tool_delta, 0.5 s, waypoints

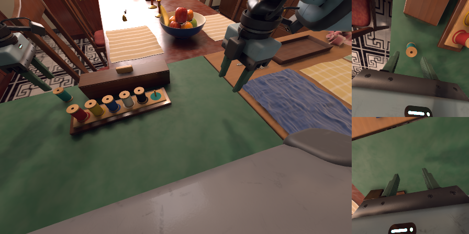R 159 230 278, -1 100 0, 37 0 -93, 60. L -434 266 316, 0 100 0, 38 0 -93, 57. Base. Camera 1138, 0 84 54, 100 0 0

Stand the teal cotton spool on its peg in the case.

R500500500 L502503546499500500497 B500500500
